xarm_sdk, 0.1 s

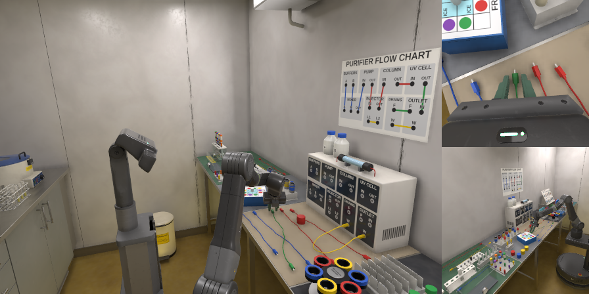R 508 474 28, 16 47 -87, 94 -33 0, 26. Base. Camera -92 -683 683, 26 94 -23, 96 -28 -4
arm.set_servo_cartesian([507.6, 473.8, 27.7, -179.7, -29.8, 70.3])
arm.set_gripper_position(199)
base.move(0.0, 0.0, 0.0)

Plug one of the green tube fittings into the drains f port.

arm.set_servo_cartesian([507.4, 473.7, 17.6, -179.9, -29.8, 70.3])
arm.set_gripper_position(203)
base.move(-0.1, 0.0, 0.0)
